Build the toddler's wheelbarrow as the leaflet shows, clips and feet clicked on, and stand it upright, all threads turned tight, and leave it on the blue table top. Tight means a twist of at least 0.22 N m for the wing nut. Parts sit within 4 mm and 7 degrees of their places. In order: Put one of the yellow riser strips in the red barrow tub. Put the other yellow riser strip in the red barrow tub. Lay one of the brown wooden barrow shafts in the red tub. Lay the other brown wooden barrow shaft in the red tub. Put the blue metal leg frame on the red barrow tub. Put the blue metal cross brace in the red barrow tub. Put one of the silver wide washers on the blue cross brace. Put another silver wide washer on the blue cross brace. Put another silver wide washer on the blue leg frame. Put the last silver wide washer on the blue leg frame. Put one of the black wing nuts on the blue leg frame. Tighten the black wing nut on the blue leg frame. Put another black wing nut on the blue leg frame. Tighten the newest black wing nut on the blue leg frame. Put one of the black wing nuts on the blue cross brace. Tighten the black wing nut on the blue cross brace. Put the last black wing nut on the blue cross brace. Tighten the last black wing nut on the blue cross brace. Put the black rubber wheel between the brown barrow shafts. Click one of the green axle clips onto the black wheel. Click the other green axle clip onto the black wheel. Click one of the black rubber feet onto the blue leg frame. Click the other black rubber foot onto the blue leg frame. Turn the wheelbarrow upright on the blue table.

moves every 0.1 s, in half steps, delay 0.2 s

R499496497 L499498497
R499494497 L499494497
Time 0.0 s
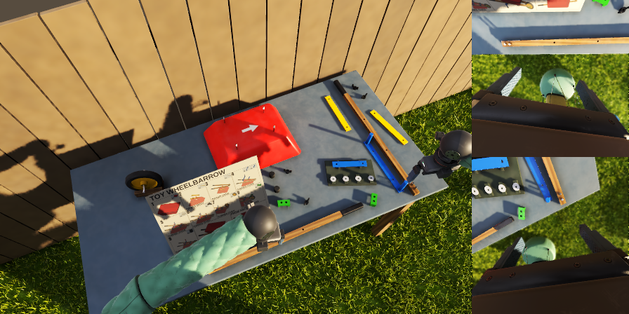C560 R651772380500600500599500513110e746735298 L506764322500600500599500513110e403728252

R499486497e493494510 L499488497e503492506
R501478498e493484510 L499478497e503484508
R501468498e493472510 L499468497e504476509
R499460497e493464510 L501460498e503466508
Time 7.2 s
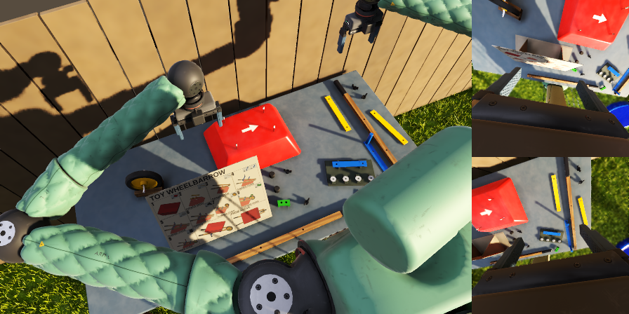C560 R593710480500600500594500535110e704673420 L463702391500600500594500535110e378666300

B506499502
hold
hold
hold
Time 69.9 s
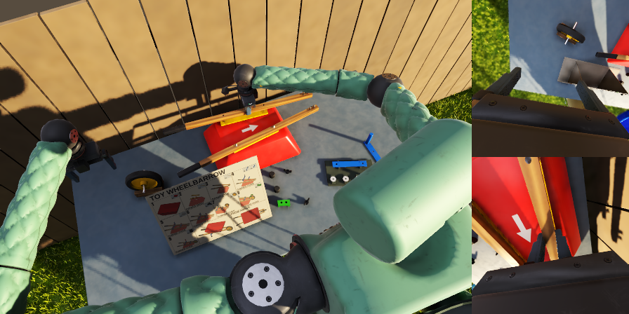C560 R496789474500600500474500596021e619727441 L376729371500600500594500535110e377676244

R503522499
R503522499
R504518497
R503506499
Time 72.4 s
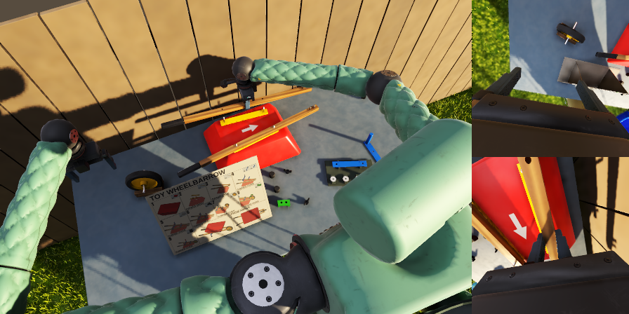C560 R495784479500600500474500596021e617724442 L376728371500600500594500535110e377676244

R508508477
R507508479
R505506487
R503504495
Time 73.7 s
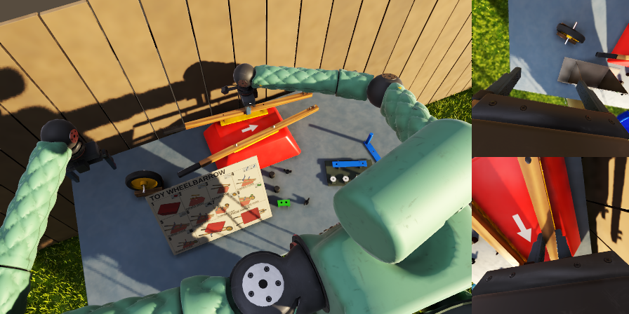C560 R496789475500600500474500596021e619727441 L376728371500600500594500535110e377676244

R501522498
R501522498
R503516499
R503506499
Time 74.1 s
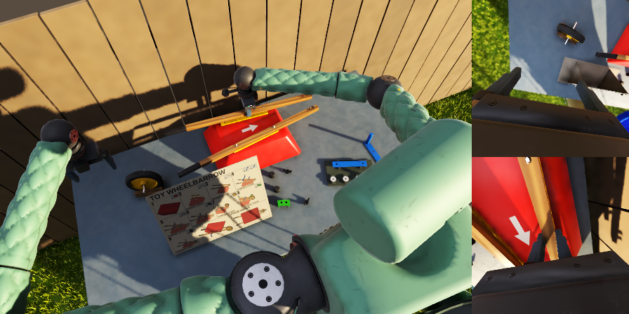C560 R496793475500600500474500596021e618729440 L376729371500600500594500535110e377676244

hold
hold
R503500499500500500517
hold
hold
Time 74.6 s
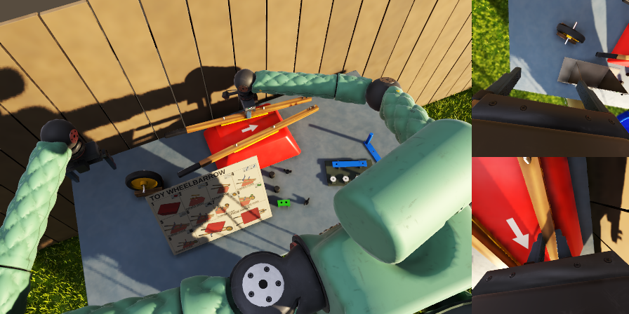C560 R496796474500600500474500596021e618730440 L376728371500600500594500535110e377676244

hold
hold
hold
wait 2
R503486499
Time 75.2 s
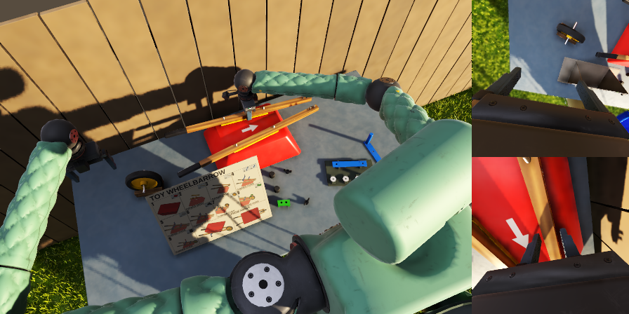C560 R496796474500600500474500596038e618730440 L376729371500600500594500535110e377676244

R504470497
R520452492500496500500
R545436483500486500500
R576440472500476500504
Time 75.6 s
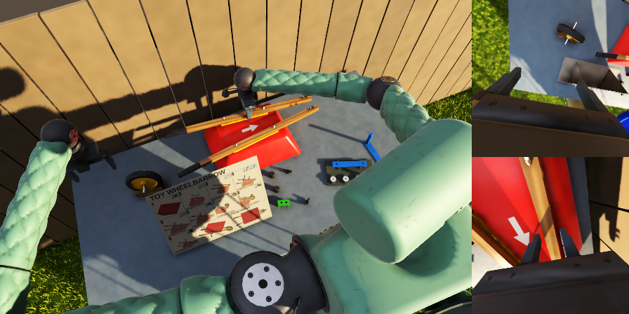C560 R496792474500600500473500596038e618729440 L376729371500600500594500535110e377676244

R601468463500468500500
R620490457498462499500
R625498455497458501500e613486487
R624498454497458501500e610482484
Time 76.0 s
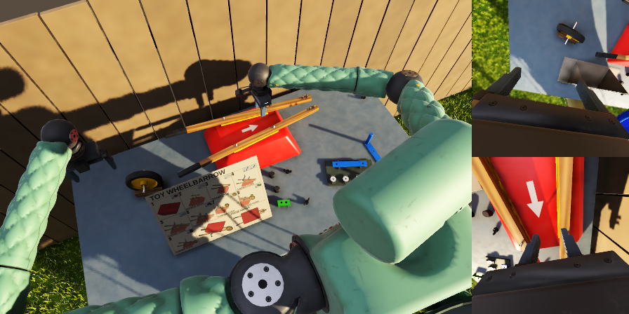C560 R513783468500600501456499590042e634725441 L376728371500600500594500535110e377676244

R626500453498458499500e611482477
R622502453500460500500e605484472
R624500454500460500500
R626498453498458499500
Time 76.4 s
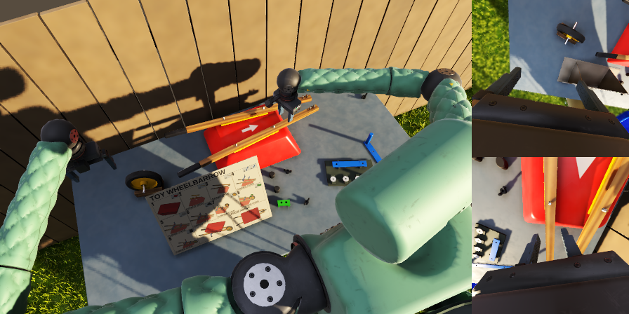C560 R539783459500600500431500572042e660721438 L376728371500600500594500535110e377676244

R624498454498458499500
R621500455498460499500
R624500454500460500500
R621498455500460500500e599462441
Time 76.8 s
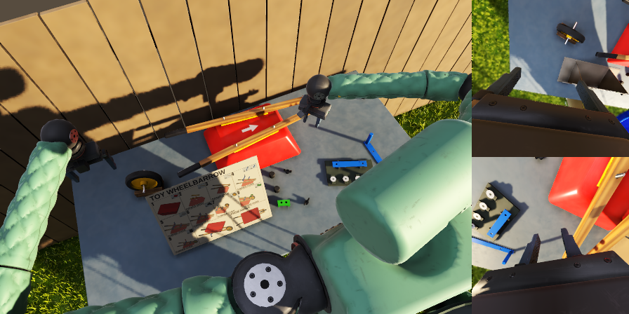C560 R565783450500600500412500548042e686716429 L376728371500600500594500535110e377676244

R623498456498460499500e596454438
R623498456498460499500e595452430
R624500454500460500500
R624500454500458500500
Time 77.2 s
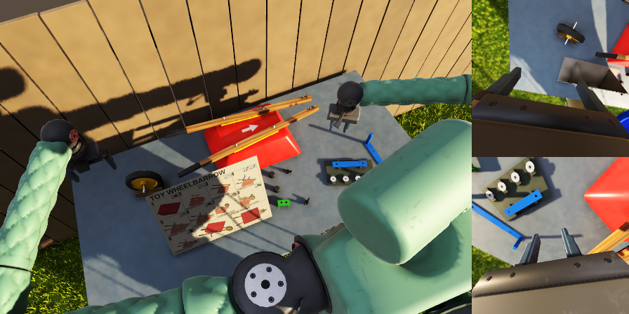C560 R590783441500600500402500521042e709707415 L376728371500600500594500535110e377676244

R621502455498460499500
R621512455498460499500
R615528457500462500500
R605554463500466500500
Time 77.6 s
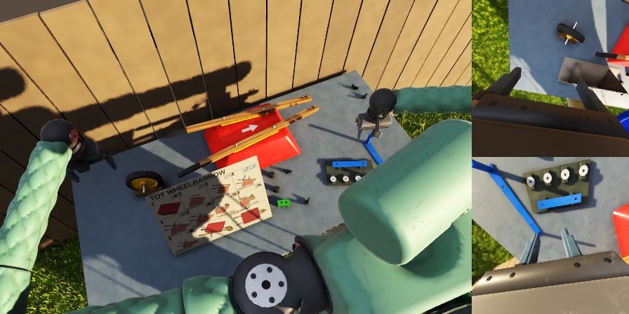C560 R616784431500600500400500491042e730696396 L376728371500600500594500535110e376676244

R587580469500472500500
R562600476500478500500
R539608486500486500500
R517594493
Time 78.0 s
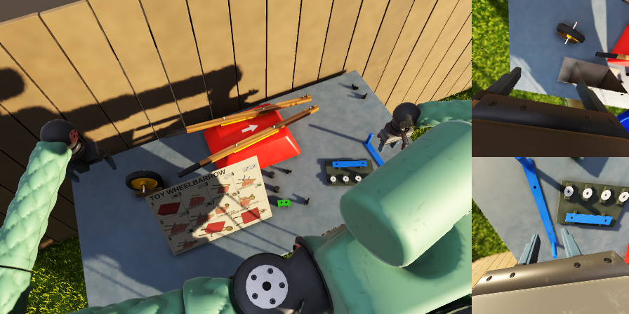C560 R636797424500600500405500468042e741688381 L376728371500600500594500535110e376676245

R506568497
R504536497
R502510496
hold
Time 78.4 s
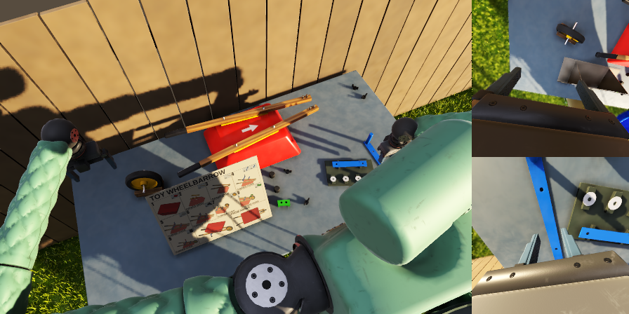C560 R639815423500600499407500464042e739693382 L376729372500600500594500535110e376676245

hold
hold
hold
R500500500
